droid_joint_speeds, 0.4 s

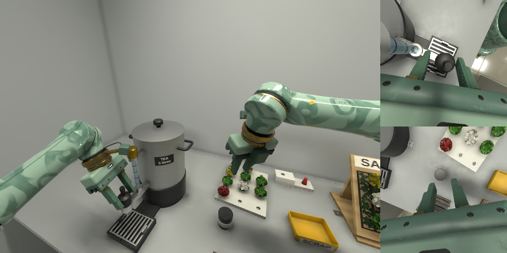R joints 136 63 -105 121 -118 105 -152, 494 -287 989, 26 -2 -97, -8 -100 0, 30. L joints 90 13 -57 64 134 -128 -26, 588 39 905, -23 -37 -90, -85 52 0, 50. Torso joints 201. Base. Head -20 23. Camera 217 -32 1270, 86 -31 -39, -34 -94 0

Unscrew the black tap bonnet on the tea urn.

[0.00, 0.00, 0.00, 0.00, 0.00, 0.00, 0.00, 0.73, -0.01, -0.04, 0.01, -0.09, 0.02, -0.06, -0.15, 0.57, 0.000, 0.000, 0.000, 0.000, 0.00, 0.00]
